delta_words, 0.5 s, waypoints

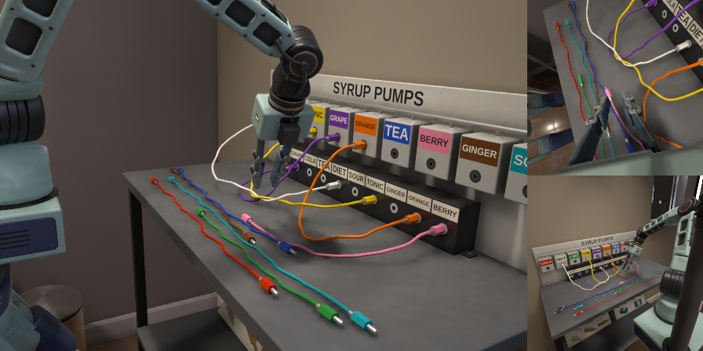R 11 248 882, -16 87 47, 94 0 33, 27. Base. Camera 1221, 1 27 96, 100 -2 0

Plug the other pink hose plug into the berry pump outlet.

R left 22 down 34 away 10 ccw 8 B500500500
